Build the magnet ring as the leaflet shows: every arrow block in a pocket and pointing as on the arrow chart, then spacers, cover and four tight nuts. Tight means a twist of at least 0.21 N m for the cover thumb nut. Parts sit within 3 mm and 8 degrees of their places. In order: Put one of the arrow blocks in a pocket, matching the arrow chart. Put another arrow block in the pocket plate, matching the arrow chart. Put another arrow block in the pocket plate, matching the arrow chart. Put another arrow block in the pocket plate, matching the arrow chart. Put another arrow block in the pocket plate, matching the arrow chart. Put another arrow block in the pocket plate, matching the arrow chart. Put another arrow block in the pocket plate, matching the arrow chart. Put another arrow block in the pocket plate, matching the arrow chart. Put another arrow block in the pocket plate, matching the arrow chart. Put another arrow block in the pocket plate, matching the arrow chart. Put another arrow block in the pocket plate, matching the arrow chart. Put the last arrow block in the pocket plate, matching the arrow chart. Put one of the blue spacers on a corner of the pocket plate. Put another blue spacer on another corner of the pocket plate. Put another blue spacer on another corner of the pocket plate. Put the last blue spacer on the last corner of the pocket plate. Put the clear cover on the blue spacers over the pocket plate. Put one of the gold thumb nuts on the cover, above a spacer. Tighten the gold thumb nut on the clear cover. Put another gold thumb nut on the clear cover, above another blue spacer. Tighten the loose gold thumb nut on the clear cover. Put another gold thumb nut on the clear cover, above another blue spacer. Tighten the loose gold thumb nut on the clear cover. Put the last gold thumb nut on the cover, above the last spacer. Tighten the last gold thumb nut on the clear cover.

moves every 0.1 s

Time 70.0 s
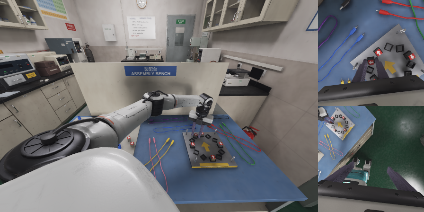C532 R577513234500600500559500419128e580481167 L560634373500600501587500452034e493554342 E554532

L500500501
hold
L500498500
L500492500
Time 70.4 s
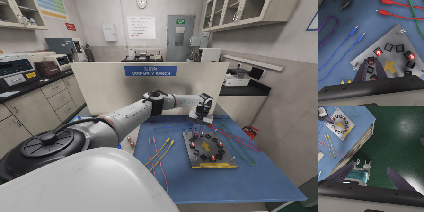C532 R577513234500600500559500419128e580481167 L560634373500600500587500452027e492554342 E554532

L499483500500500500506
L492471499500499500500
L483465497500498500500
L466472495499496500500
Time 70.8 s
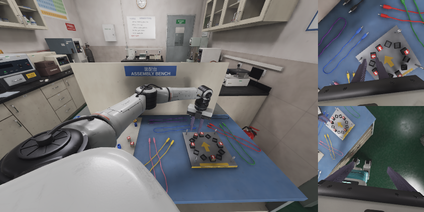C532 R577513234500600500559500419128e580481168 L554621373501600501588500453033e486548346 E554532

L450485493499494500500e443489516
L441495492499493500500
L439500490499493501500
L438501489498492501500
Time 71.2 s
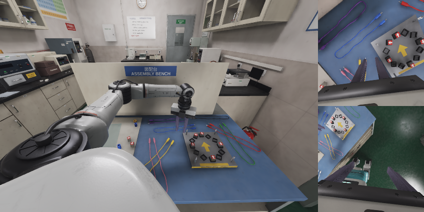C532 R577513234500600500559500419128e580481167 L529619369501600501593500463033e459545350 E554532

L438501489498492501500
L437501490499493501500
L437501490499493501500
L437501490499492501500
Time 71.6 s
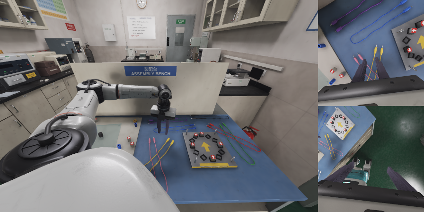C532 R577513234500600500559500419128e580481167 L501619364500600501597500474033e432543346 E554532

L437501490499492500500
L438501491498492500500
L438501491498493501500
L440501491499493501500e457491463
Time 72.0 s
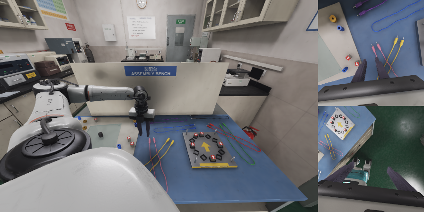C532 R577513234500600500559500419128e580481167 L477619361501600500599499484033e409539332 E554532

L444504491500493501500e461494461
L457514493500495501500
L472524495499497501500
L486524498
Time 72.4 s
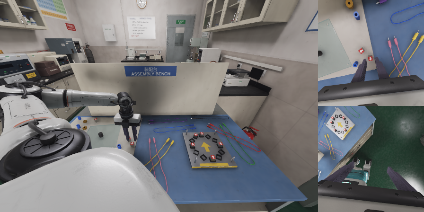C532 R577513234500600500559500419128e580481167 L458626357500600499600500492033e397537319 E554532

L495517500
L499508500
hold
L501500500
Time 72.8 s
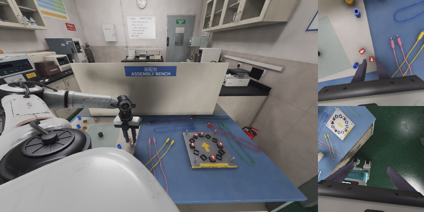C532 R577513234500600500559500419128e580481167 L457630358500600499600500492033e398536320 E554532

hold
L500501500
L501507499500499500500
L502513499
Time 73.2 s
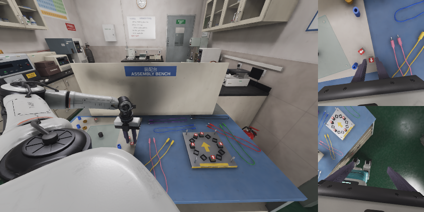C532 R577513234500600500559500419128e580481167 L457632357500600499600500493033e398536321 E554532

L502515499
L501514500
L500509500
hold
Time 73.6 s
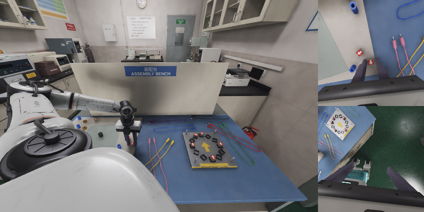C532 R577513234500600500559500419128e580481167 L458637357500600499600500493033e400537323 E554532

hold
L500499500500500500467
hold
hold
hold
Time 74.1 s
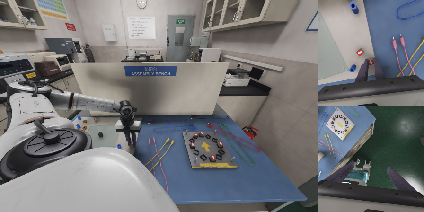C532 R577513234500600500559500419128e580481167 L458636357500600499600500493020e400537323 E554532

hold
hold
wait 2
L500493500
L501484500
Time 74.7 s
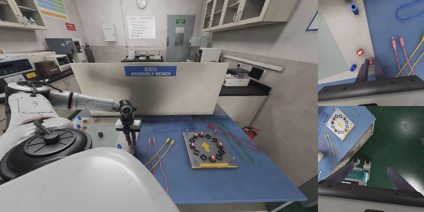C532 R577513234500600500559500419128e580481167 L458634357500600499600500493019e399536322 E554532

L506473499500503500500e496502495
L514466498500507500500e498504498
L530472495500514500500
L545485492500520500500
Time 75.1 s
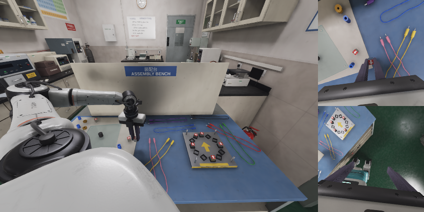C532 R577513234500600500559500419128e580481168 L468622356500600500597500477019e400538323 E554532

L554494492500525500500
L558498491500527500500
L559500490500527500500
L559500490500527499500
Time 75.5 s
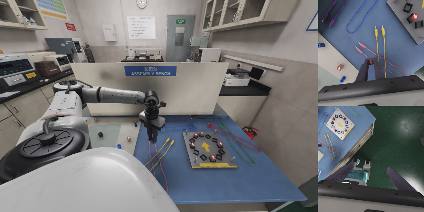C532 R577513234500600500559500419128e580481167 L493621351499600500580501440019e418541338 E554532

L558500490500527499500
L559499491500527499500
L559499491501527499500
L559500490501527499500e557502513
